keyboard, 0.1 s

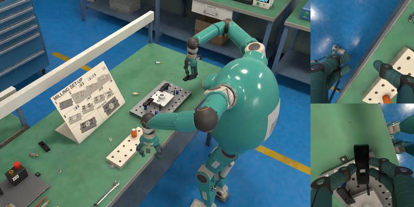R 234 1176 1604, 1 100 -3, 53 -3 -85, 20, tips 0 -18 145, 12 18 146, -12 18 146. L -15 1189 969, 0 100 0, -99 0 10, 41, tips 0 30 145, 12 -29 147, -12 -29 146. Base. Camera 1311, 1 66 75, 100 -1 0

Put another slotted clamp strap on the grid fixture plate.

R> a16 f3 s12 q4 x15 L> x1
